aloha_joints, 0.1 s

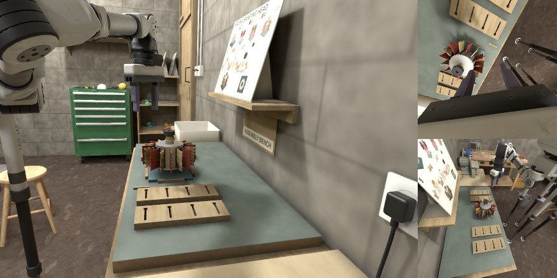R joints 67 108 -65 127 -60 98 115, 571 16 284, 0 0 -100, -75 -66 0, 56. Torso joints 616. Base. Camera 632 -762 377, 17 96 -24, 99 -16 3
[1.162, 1.886, -1.132, 2.223, -1.053, 1.705, 2.011, 0.51, 0.616, 0.000, 0.000, 0.000]

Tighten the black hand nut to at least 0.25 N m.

done
